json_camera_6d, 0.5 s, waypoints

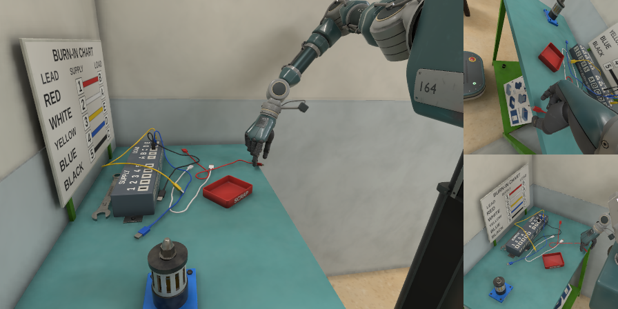R 99 11 872, 1 86 50, -60 41 -69, 23, tips 15 26 124, 12 85 126, 7 44 74, -10 41 66, -21 39 60. Base. Camera 1194, 4 -92 -39
{"arm": {"position": [0.099, 0.011, 0.872], "rotation": [0.800, 0.297, -0.521, -0.600, 0.406, -0.690], "gripper": 0.023, "thumb": [0.015, 0.026, 0.124], "index": [0.012, 0.085, 0.126], "middle": [0.007, 0.044, 0.074], "ring": [-0.010, 0.041, 0.066], "little": [-0.021, 0.039, 0.060]}, "base": [0.000, 0.000, 0.000]}

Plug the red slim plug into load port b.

{"arm": {"position": [0.080, -0.018, 0.856], "rotation": [0.978, -0.094, -0.188, -0.129, 0.440, -0.888], "gripper": 0.014, "thumb": [0.015, 0.026, 0.124], "index": [0.015, 0.068, 0.125], "middle": [0.006, 0.044, 0.073], "ring": [-0.010, 0.041, 0.065], "little": [-0.021, 0.039, 0.059]}, "base": [0.000, 0.000, -0.001]}
